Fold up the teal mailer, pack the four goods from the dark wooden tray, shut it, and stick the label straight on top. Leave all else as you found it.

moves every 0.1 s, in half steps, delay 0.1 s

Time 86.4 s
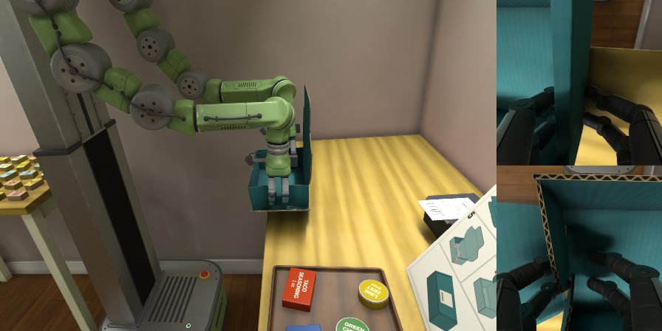C526 R505624443495600500507500600030t520474643i518520644m482519644r482480644e433546436 L519624498502598479508521597007t519512643i518489644m482489644r482511643e442551524

Lr500499501
Rt500504500
Rt499504500
Rt499504500 Li500501499
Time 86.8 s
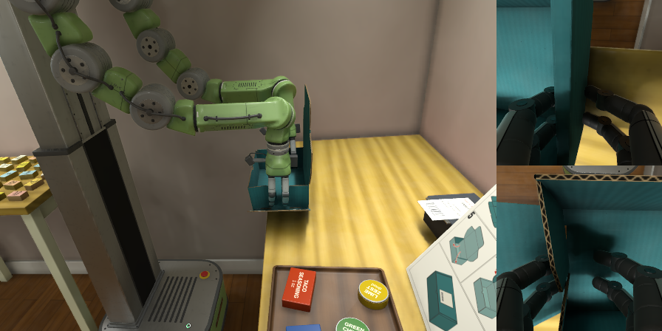C526 R505624443495600500507500600032t520476645i518524644m482524645r482475644e433546436 L519624498502598479508521597007t519512643i518489644m482489644r482511643e442551524

hold
Rt500500499
Rt501497499
R500492500t499490502i500505503m500506502r500495503
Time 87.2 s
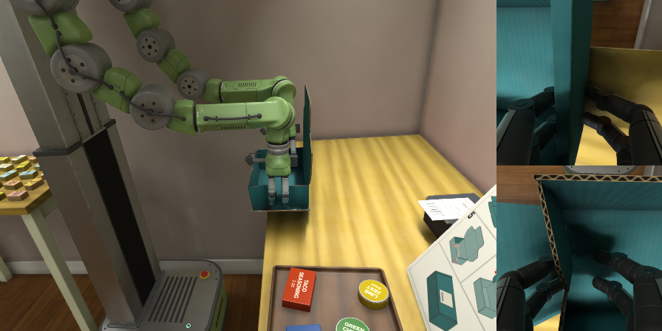C526 R505624443495600500507500600029t519479645i518525644m482524645r482475644e433546436 L519624498502598479508521597007t519512644i518489643m482489644r482511643e442551524

R500466500t499486502i500511502m500512502r500489502
R500440500500504497500t499483502i500516502m500516502r500485502
R502422504500508494500t500483500i500518500m500518500r500483500e486482501 Le503502500
R501420517501510493500t500487500i500514500m500514500r500486500
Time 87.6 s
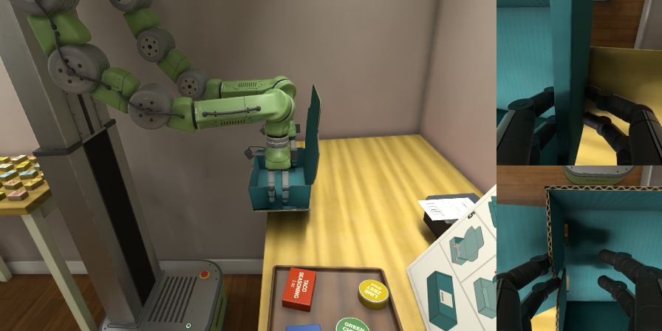C526 R505617443496600500508500600052t518465647i518534646m482534647r482466647e431545436 L519624498502598479508521597007t519512643i518489643m482489644r482511643e442551524

R501438543504508495500i500509500
R499462567508506496500
R496482586510502498500 Lr500498500
R490496596514500499500
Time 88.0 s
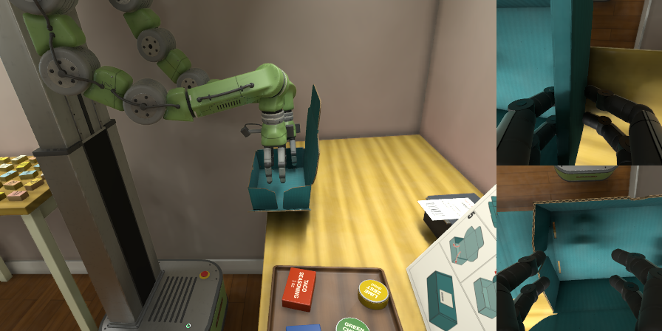C526 R505603451501600503514497599079t518452647i518547647m482547647r482453647e429543438 L519624498502598479508521597007t519512643i518489643m482489644r482511643e442552524

R483504598517500499500
R478508594520500498500
R476512587518500497500
R480514580515500497500
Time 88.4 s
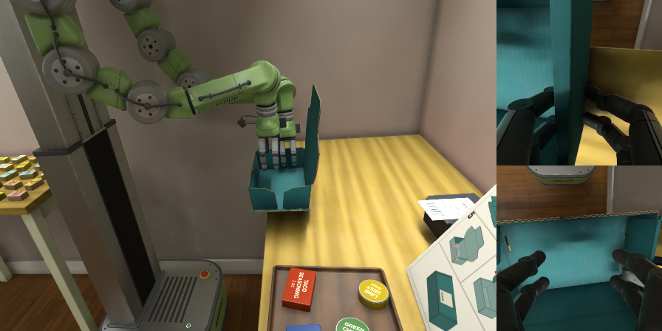C526 R502604473502599514514486598079t518452647i518548647m482548647r482452647e427544442 L519624498502598479508521597007t519512643i518489643m482489644r482511643e442552524

R489516566511500499500
R499516548
R500520521
R497524503
